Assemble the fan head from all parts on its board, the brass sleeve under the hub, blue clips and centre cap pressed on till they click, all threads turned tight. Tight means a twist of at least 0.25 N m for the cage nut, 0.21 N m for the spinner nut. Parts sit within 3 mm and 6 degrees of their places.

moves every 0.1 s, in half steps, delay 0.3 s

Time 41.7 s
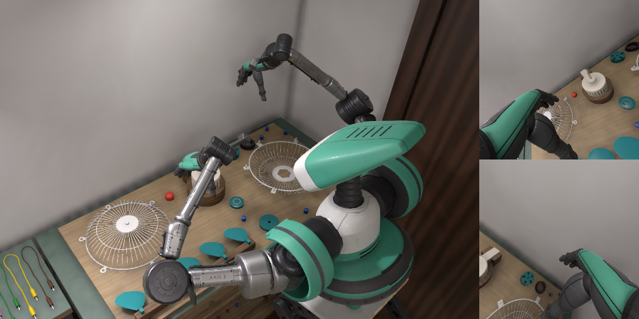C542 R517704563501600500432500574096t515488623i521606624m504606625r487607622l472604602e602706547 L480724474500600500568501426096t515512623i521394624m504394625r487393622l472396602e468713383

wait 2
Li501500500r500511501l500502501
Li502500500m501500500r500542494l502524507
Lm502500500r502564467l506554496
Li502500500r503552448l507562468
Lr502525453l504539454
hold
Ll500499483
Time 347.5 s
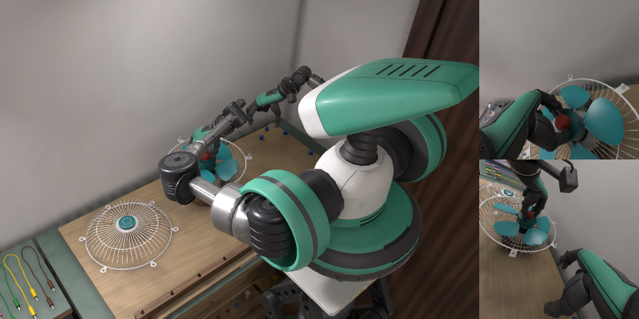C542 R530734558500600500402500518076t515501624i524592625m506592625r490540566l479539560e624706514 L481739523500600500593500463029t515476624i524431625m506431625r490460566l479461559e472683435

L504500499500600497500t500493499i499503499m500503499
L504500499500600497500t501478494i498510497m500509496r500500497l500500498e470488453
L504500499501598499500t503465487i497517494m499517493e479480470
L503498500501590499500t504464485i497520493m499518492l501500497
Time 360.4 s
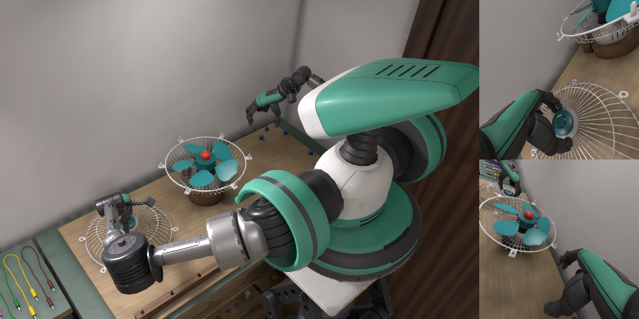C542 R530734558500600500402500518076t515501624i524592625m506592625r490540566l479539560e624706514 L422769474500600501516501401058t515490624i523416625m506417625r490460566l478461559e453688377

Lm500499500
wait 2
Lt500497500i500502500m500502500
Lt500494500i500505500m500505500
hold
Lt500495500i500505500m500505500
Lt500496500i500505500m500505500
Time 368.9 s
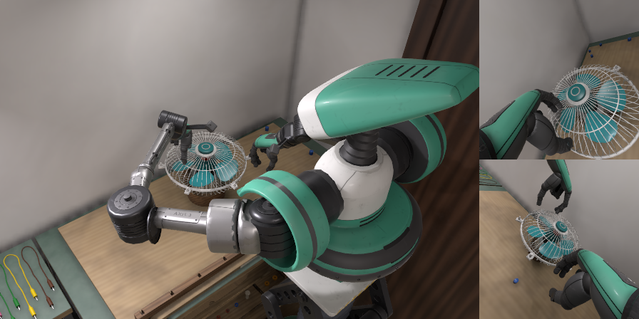C542 R527734499500600500424500565028t515525624i523568625m506568625r490540566l479539560e623720501 L464726506500600500498500400060t515491625i524416626m507416625r490460564l478460557e452678400

R500576452500532500500 L425514431500526500500
R499590473500530500500 L431520436499524501500
R497598492500526500500 L449520452499520501500
R496598504500524500500 L467516467500514500500
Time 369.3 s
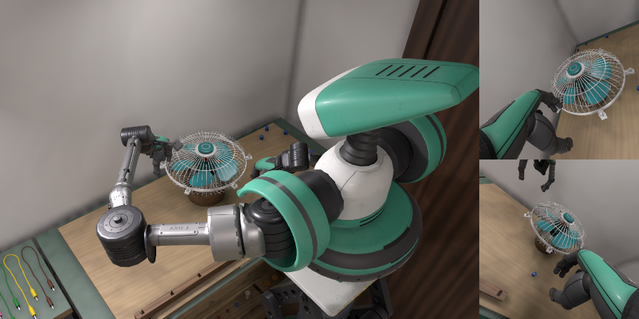C542 R527743482500600500441500580027t515526624i523568625m506568625r490540566l479539560e615729492 L448727491500600501478501402060t515491625i524416626m507416625r490460566l479461559e450677386

R486594517500524500500e497508480 L484508484
R473588527500520500500
R458568540500514500500 L500500500
R450548547500510500500
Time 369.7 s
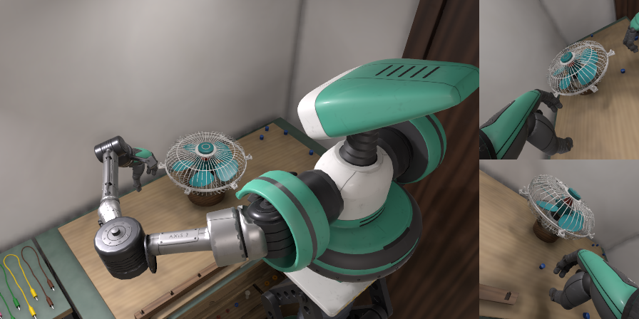C542 R527763481500600500458500591027t515526624i523568625m506568625r490540566l479539560e618732484 L438731482500600501466501406060t515491625i524416626m507416625r490460566l479460559e451679380

R456528541
R467514530
R484504516
hold
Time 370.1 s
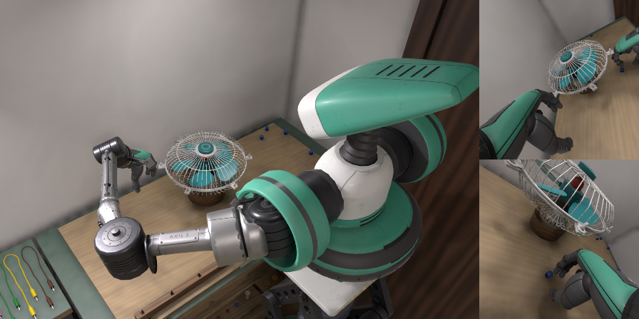C542 R518777489501600500467500594027t515526624i523568625m506568625r490540566l479539560e611734481 L438731482500600501466501406060t515491625i524416626m507416625r490460566l479460559e451679379

hold
R500500500
hold
hold
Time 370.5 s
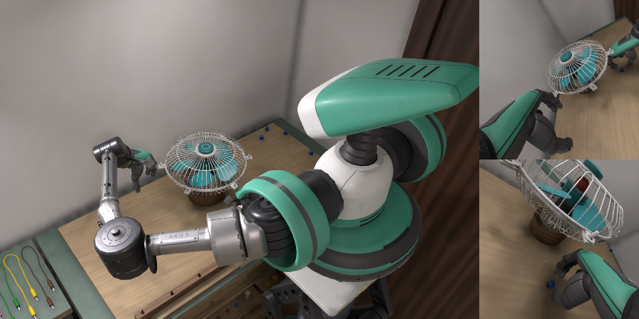C542 R515778492500600500467500594027t515526624i523568625m506568625r490540566l479539560e608734482 L438731482500600501466501406060t515491625i524416626m507416625r490460566l479460559e451679379

R501502499
R501506499 L500500500
R503510497
R501510499
R501510499
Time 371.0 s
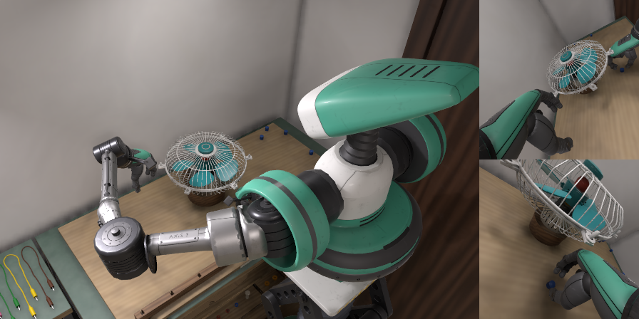C542 R514778492500600500467500594027t515526624i523568625m506568625r490540566l479539560e608734482 L438731482500600501466501406060t515491625i524416626m507416625r490460566l479460559e451679379

R500510500
R500510500
R500510500
R501510499
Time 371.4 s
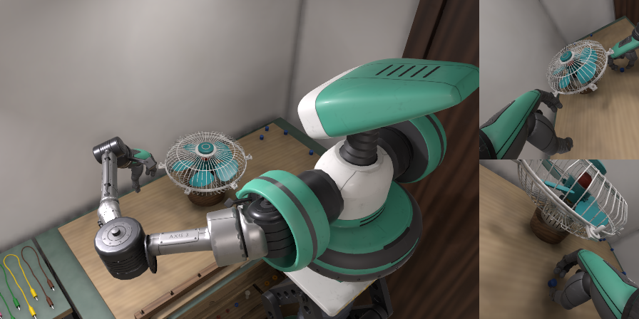C542 R515781492500600500467500594027t515526624i523568625m506568625r490540566l479539560e608734481 L438731482500600501466501406060t515491625i524416626m507416625r490460566l479460559e451679379

R501510499
R500510500e500498506
R500510500
R500510500
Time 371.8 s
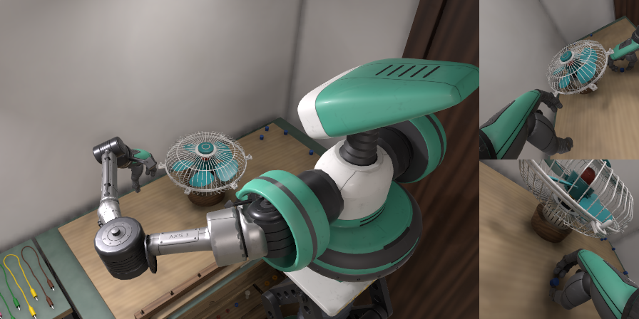C542 R515783492500600500467500594027t515526624i523568625m506568625r490540566l479539560e608734481 L438732482500600501466501406060t515491625i524416626m507416625r490460566l479460559e451679379

R500500500
hold
hold
hold
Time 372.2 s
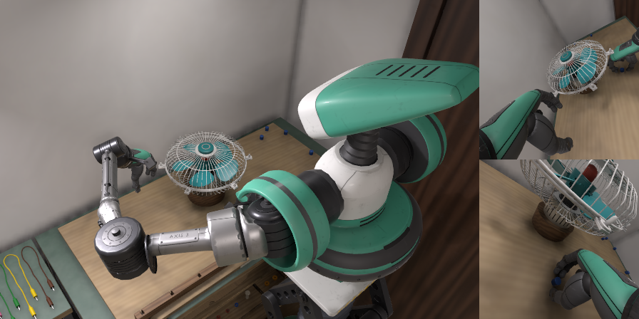C542 R515784491500600500467500594027t514525624i523568625m506568625r490540566l479539560e608734482 L438731482500600501466501406060t515491625i524416626m507416625r490460566l479460559e451679379

hold
Rt501500500
R503498500t501504500i500496500m500496500
R501496499t500505500i500495500m500495500
R501494499i500495500m500495500
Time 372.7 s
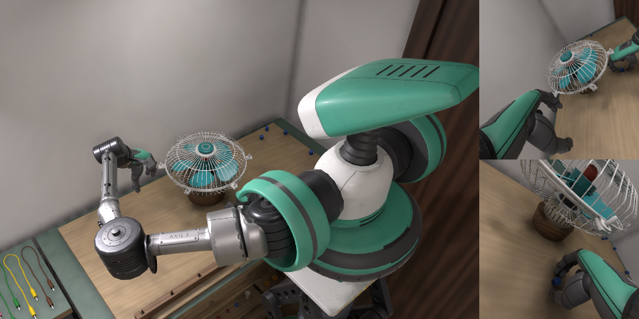C542 R515784491500600500467500594027t515525624i523568625m506568625r490540566l479539560e608734482 L438731482500600501466501406060t515491625i524416626m507416625r490460566l479460559e451679379

Rt500504500i500495500m500495500
Rt500504500i500495500m500495500
Rt500504500i500495500m500495500
Rt500504500i500495500m500495500
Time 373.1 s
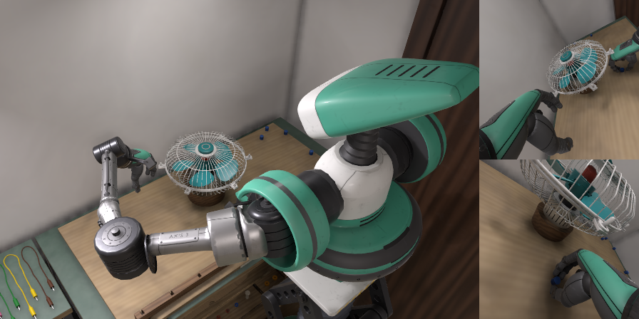C542 R515784491500600500467500594018t515530624i523563625m506563625r490540566l479539560e608734481 L438731482500600501466501406060t515491625i524416626m507416625r490460566l479460559e451679379

Rt500499500i500499500m500495500
Rt500501499i500498499m500499499
Rt501507498i499496498m500498498r500500499l500500499
Rt501512497i499495498m500498498r500500497l501500497
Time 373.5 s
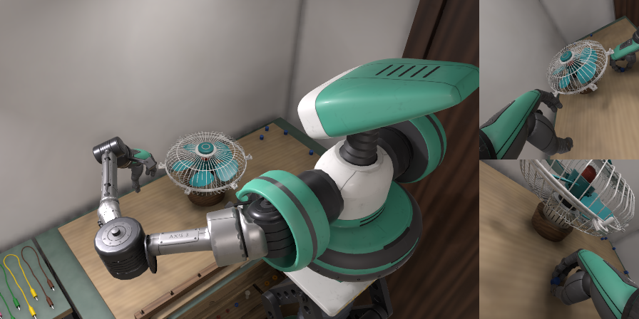C542 R515784491500600500467500594010t515533625i524558626m506558626r490540566l479539560e608734482 L438731482500600501466501406060t515491625i524416626m507416625r490460566l479460559e451679379

Ri499496499m500497499
Ri499495498m500496498r500500497
R503494497r500500497l501500497
R511484489i499494498
